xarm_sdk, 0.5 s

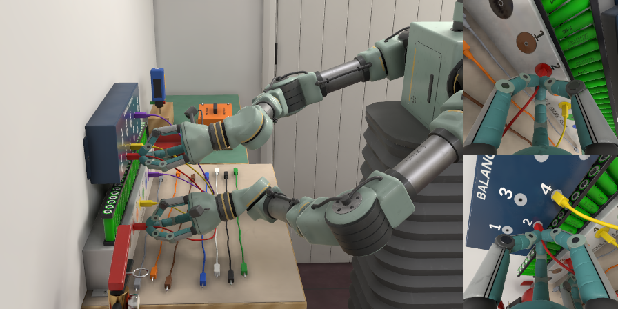R 713 78 195, 97 2 -24, -24 0 -97, 0, tips 0 -6 144, 7 5 144, -8 6 145. L 698 144 59, 97 0 -25, 25 1 97, 0, tips 0 5 144, 8 -5 145, -8 -5 145. Base. Camera 550 1194 635, -2 -93 -37, -100 2 0
right.set_servo_cartesian([713.3, 77.5, 195.1, -104.1, 0.1, -89.0])
right.set_gripper_position(2)
right.move_thumb(0.0, -5.7, 143.9)
right.move_index(7.1, 4.6, 144.4)
right.move_middle(-8.5, 6.0, 145.0)
left.set_servo_cartesian([698.1, 143.7, 59.3, 104.5, 0.3, 90.3])
left.set_gripper_position(0)
left.move_thumb(0.0, 4.7, 144.0)
left.move_index(7.8, -5.3, 144.9)
left.move_middle(-8.2, -5.3, 144.7)
base.move(0.0, 0.0, 0.0)

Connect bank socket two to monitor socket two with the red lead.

right.set_servo_cartesian([714.1, 77.0, 194.1, -103.9, -0.1, -89.5])
right.set_gripper_position(0)
right.move_thumb(0.0, -13.3, 145.9)
right.move_index(10.0, 5.8, 145.4)
right.move_middle(-10.4, 6.2, 144.9)
left.set_servo_cartesian([697.7, 144.1, 59.0, 104.3, 0.3, 90.5])
left.set_gripper_position(15)
left.move_thumb(0.0, 13.6, 145.9)
left.move_index(10.9, -6.5, 145.8)
left.move_middle(-11.2, -6.4, 145.7)
base.move(0.9, 0.0, 0.0)
